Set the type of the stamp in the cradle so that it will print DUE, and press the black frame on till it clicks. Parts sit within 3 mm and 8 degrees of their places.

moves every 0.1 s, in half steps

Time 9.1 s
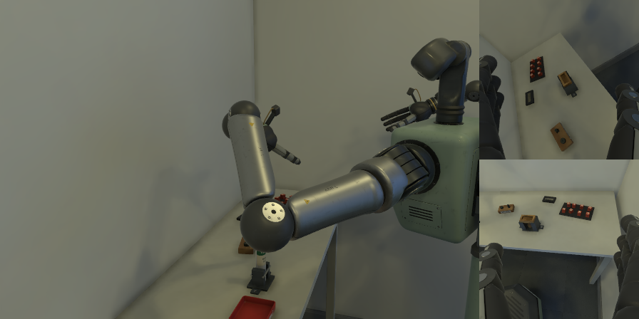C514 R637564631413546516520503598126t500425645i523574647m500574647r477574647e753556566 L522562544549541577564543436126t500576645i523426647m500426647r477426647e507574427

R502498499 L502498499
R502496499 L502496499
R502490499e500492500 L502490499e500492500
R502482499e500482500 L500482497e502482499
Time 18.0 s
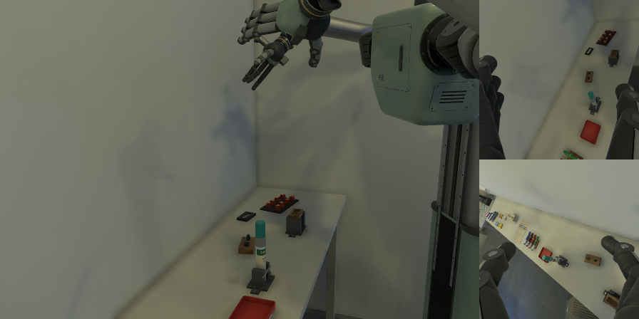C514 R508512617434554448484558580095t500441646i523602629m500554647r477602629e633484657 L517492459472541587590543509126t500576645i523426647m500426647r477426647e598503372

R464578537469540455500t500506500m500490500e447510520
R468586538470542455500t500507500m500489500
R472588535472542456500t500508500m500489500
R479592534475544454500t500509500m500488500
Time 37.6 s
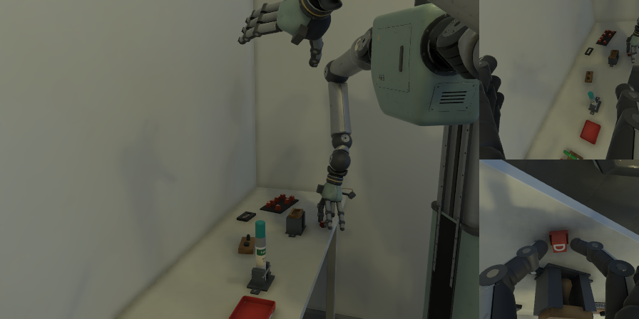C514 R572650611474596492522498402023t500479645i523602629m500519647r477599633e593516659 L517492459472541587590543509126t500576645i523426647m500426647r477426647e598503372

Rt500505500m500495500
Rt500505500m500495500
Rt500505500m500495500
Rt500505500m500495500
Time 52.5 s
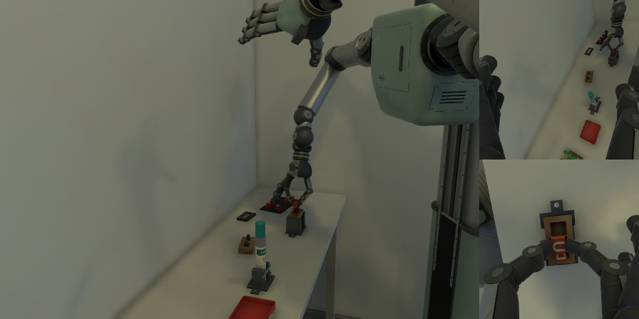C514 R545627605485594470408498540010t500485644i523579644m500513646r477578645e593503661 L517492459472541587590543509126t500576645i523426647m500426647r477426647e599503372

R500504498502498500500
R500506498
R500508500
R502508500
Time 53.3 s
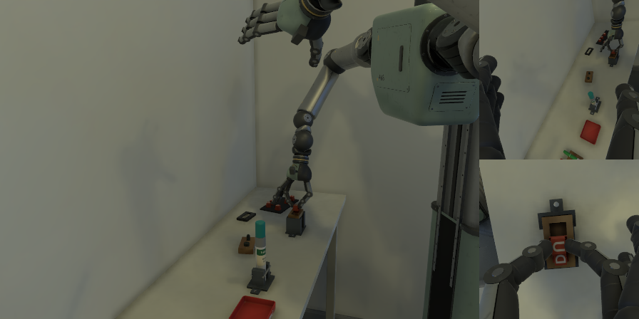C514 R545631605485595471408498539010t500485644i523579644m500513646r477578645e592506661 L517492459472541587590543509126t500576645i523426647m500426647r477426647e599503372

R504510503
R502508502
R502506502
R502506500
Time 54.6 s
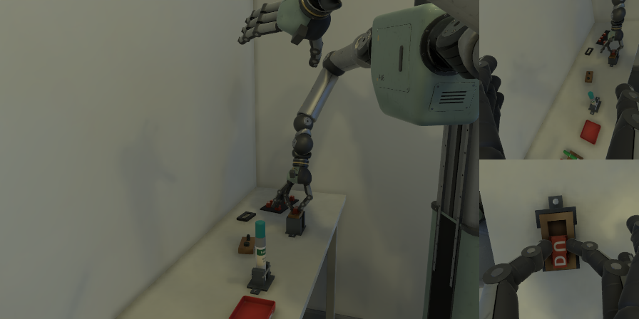C514 R545633606485595471408498539014t500484644i523579644m500515647r477578645e591507660 L517492459472541587590543509126t500576645i523426647m500426647r477426647e599503372

Rt500498500m500500499
R502496500t500496500m500503499
R502492500t500495500m500504500
R502480500i500502499m500504500r500502499
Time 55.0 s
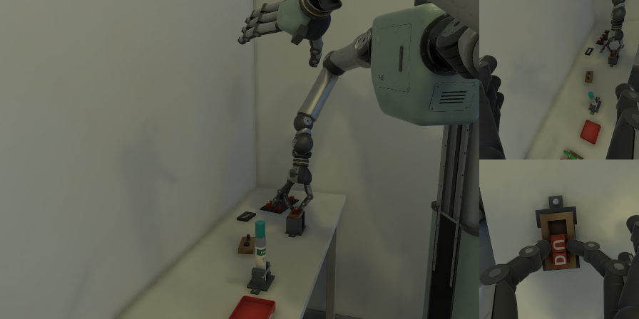C514 R545633606485595471408498539018t500481644i523579644m500517646r477578645e592507660 L517492459472541587590543509126t500576645i523426647m500426647r477426647e599503372

R502466502502500500500t500498500i500512494r500513493
R496456511512500502500t500499500i500514492m500502500r500517490
R491454523524498503500i500514492r500517489
R489468532532498503500i500513491m500501501r500512492
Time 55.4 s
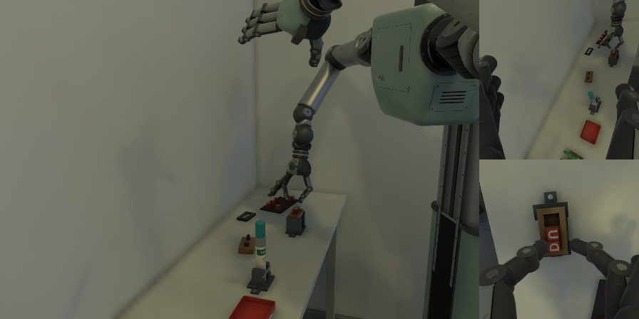C514 R544625609484597479408493538023t500478644i523591638m500520646r477593637e594502661 L517492459472541587590543509126t500576645i523426647m500426647r477426647e599503372

R486484538534498505500i500511492r500509493
R483496543534498505500
R481502551534498505500r500503497
R474506566530496502500i500502498
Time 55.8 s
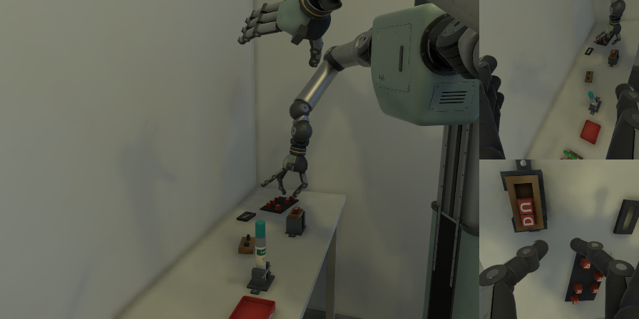C514 R540623619481598504408481534024t500478644i523601631m500520647r477601630e592503661 L517492459472541587590543509126t500576645i523426647m500426647r477426647e598503372

R469508581523494499500
R467510591515492497500r500503497
R466512595511490496500i500502498
R464512595511492494500i500503497
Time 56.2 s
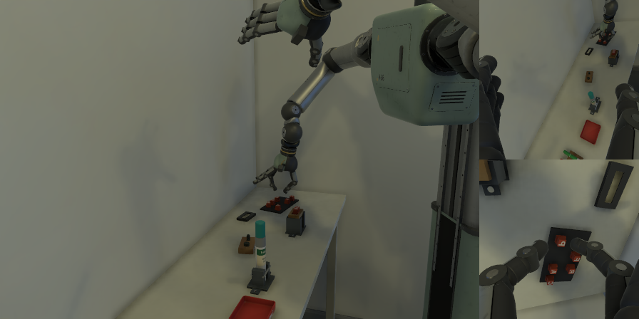C514 R533625638482597515406479526024t500478644i523600631m500520647r477600632e591504661 L517492459472541587590543509126t500576645i523426647m500426647r477426647e599503372

R465514591512492490500
R467518581514494482500
R468522575517496475500e443550478
R476534556517496475500
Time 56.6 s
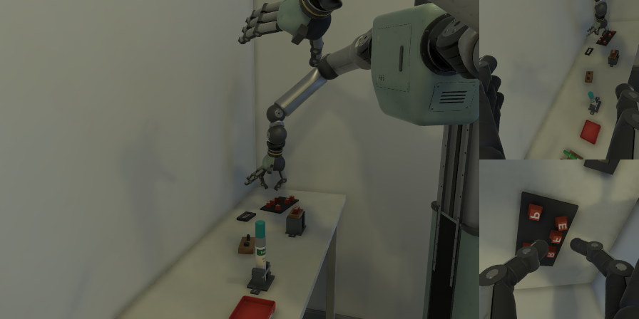C514 R526629657494597524403489520024t500478644i523600631m500520647r477600631e584511658 L517492459472541587590543509126t500576645i523426647m500426647r477426647e599503372

R482544537514498480500
R494544519509500488500
R501534506505500495500
R504518501
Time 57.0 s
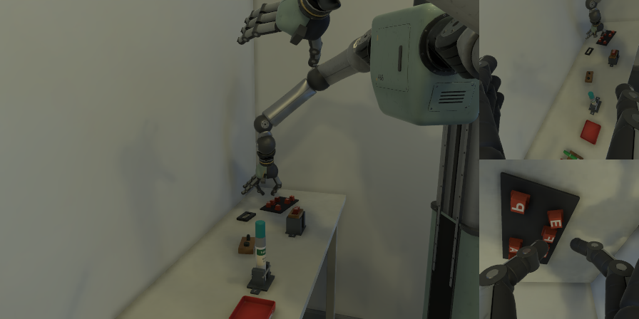C514 R523638662504595531402498518024t500478644i523600631m500520647r477600631e575521653 L517492459472541587590543509126t500576645i523426647m500426647r477426647e599503372

hold
hold
hold
R502514498500498500500
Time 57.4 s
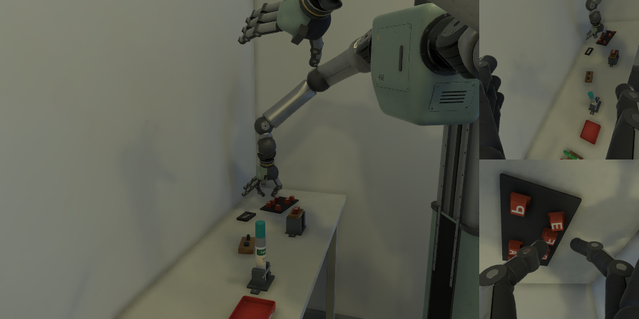C514 R523639662504595531402498518024t500478644i523600631m500520647r477600631e575521653 L517492459472541587590543509126t500576645i523426647m500426647r477426647e599503372

R502528498
R504534499500498502500
R504530501
R502524498
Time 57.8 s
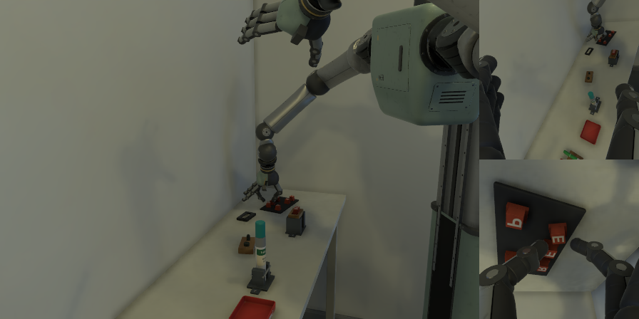C514 R524646662503595531401497517024t500478644i523600631m500520647r477600631e574525651 L517492459472541587590543509126t500576645i523426647m500426647r477426647e599503372

R502516498
R502506500
hold
hold
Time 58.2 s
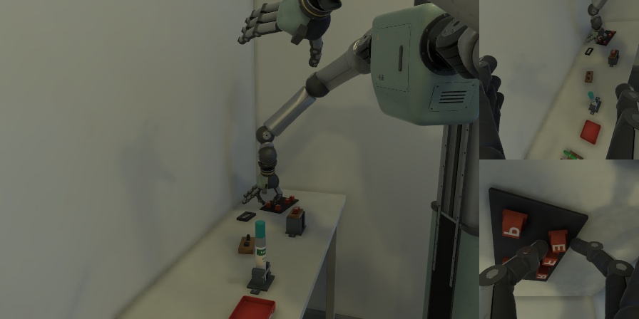C514 R524648662503595531401497517024t500478644i523600631m500520647r477600631e574526650 L517492459472541587590543509126t500576645i523426647m500426647r477426647e599503372

hold
Rt500502501i500502498m500496500r500502498
Rt500504501m500494500
hold
Rt500505500m500494500r500503497
Rt500506500m500494500
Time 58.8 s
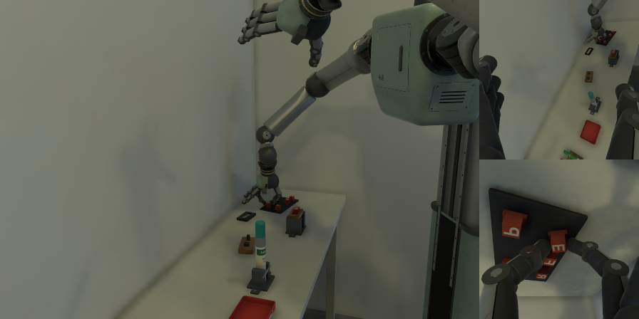C514 R524648662503595531401497517015t500482645i523600632m500515647r477599632e574526650 L517492459472541587590543509126t500576645i523426647m500426647r477426647e599503372

R502500498t500506500m500494500
Rt500503499m500495498r500503497
Rt500508496i500500499m500487494r500501499
Rt500512494i500497503m500480490r500497502
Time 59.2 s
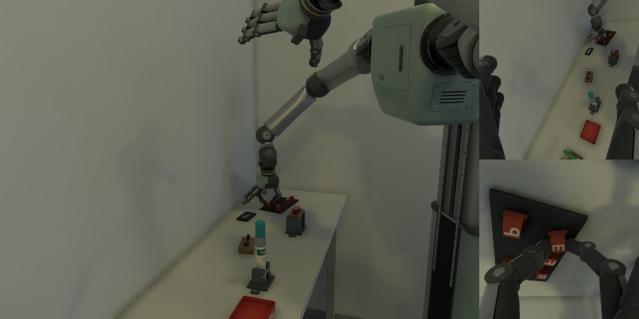C514 R524648662503595531401497517011t500484645i523598633m500513647r477598633e574526650 L517492459472541587590543509126t500576645i523426647m500426647r477426647e599503372

Rt500513494i500494505m500480490r500495504
R502486500t500514494i500494504m500480490r500494504
R502464500t500513495i500494504r500496503
R503444495498488500500i500496503
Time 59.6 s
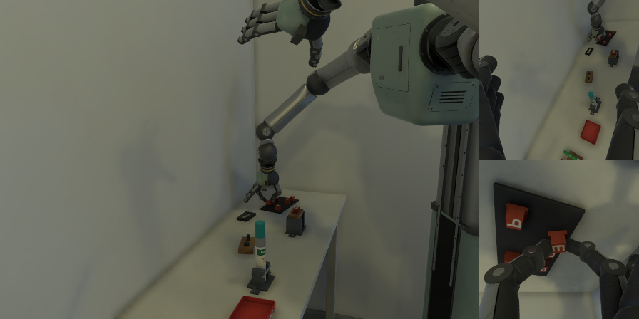C514 R524643662502595531401497516010t500485645i523591638m500512647r477589640e574524651 L517492459472541587590543509126t500576645i523426647m500426647r477426647e599503372

R510432484492464498500i500493504m500480491
R514432470490442500500
R519446457489428502500i500497502r500499500
R523462446494420501500i500496502
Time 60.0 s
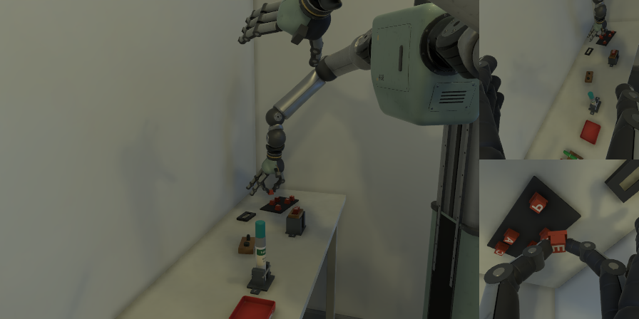C514 R526631654490597523404497471010t500485645i523586641m500512647r477588641e584512658 L517492459472541587590543509126t500576645i523426647m500426647r477426647e599503372

R522470441500416500500
R521472439503416496500
R521474439506418491500i500497501
R521478437509416488500
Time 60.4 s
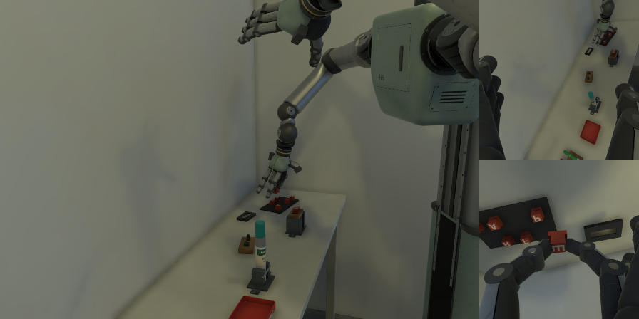C514 R530625641482597517440503420010t500485645i523581644m500512647r477584643e590505660 L517492459472541587590543509126t500576645i523426647m500426647r477426647e599503372

R521478439511416488500i500497501
R521478437510416490500i500497501
R523480437510416490500
R523482437510416490500
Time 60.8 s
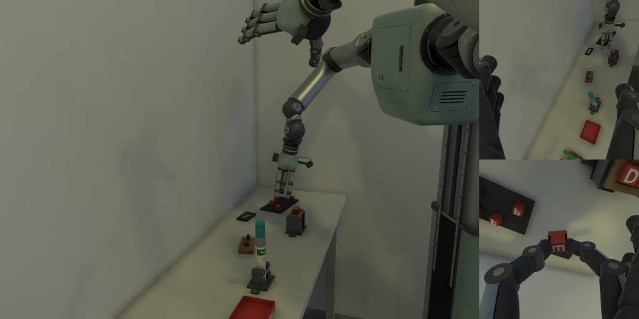C514 R535621627481597513498513401010t500485645i523578645m500512647r477584643e591504661 L517492459472541587590543509126t500576645i523426647m500426647r477426647e599503372

R522482435510416492500
R521484437504416493500
R520488441492418490500
R520490443482418490500
